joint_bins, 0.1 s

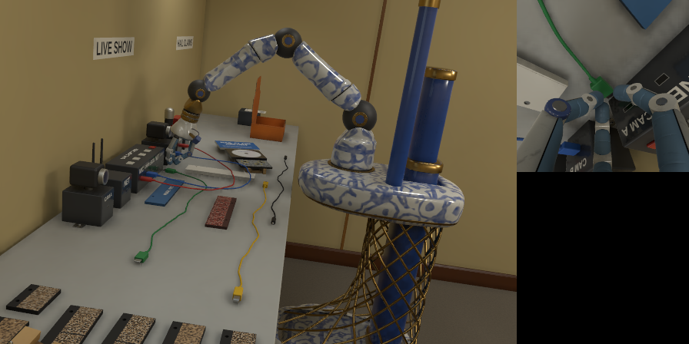R joints 4 46 14 86 -21 35 10, 655 50 47, 26 -1 -97, 95 17 25, 11, tips 0 -8 147, 20 11 147, -9 4 147. Torso joints 527. Base. Camera 254 1697 508, 7 -96 -27, -99 -10 12

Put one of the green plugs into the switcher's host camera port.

128 128 128 128 128 128 128 47 128 120 128 135 132 128 119 133 127 128 128 128 128
